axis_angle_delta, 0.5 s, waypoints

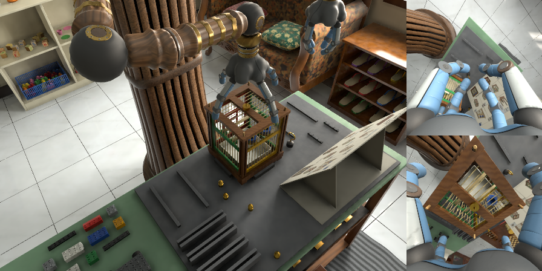R 480 1 298, 1 0 -100, 100 0 1, 195, tips 0 -129 166, 129 0 166, 0 129 166, -129 0 166. L 459 363 341, 0 0 -100, 9 100 0, 36, tips 0 28 179, 28 0 179, 0 -28 179, -28 1 178. Base. Camera 1054 -528 973, -58 35 -73, 58 81 -7

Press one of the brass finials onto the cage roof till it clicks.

right position: 0.0 -0.7 0.8; rotation: -0.37 0.92 -0.13 0.1; thumb: 0.0 0.8 0.6; index: -0.8 0.0 0.6; middle: 0.0 -0.8 0.6; ring: 0.8 0.0 0.6
left position: 0.0 0.0 0.0; gripper: 3.6; index: 0.0 -0.1 -0.1; middle: 0.1 0.0 -0.1; ring: -0.1 0.0 0.0
base: 0.0 0.0 0.0
